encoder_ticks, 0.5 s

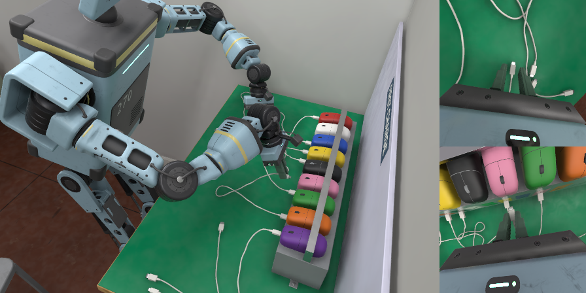R joints 74 5 -62 77 31 -94 64, 585 -22 135, 41 -7 -91, -14 -99 1, 11. L joints 81 63 -93 97 91 -48 -41, 462 313 35, 15 -37 -92, -94 -35 -1, 25. Torso joints 485. Base. Camera 555 -798 917, -16 72 -67, 97 24 3
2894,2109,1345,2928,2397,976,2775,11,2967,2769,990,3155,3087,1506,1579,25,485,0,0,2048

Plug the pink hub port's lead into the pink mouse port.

2898,2095,1344,2880,2389,1008,2763,0,2967,2770,990,3155,3087,1507,1579,25,485,0,0,2048
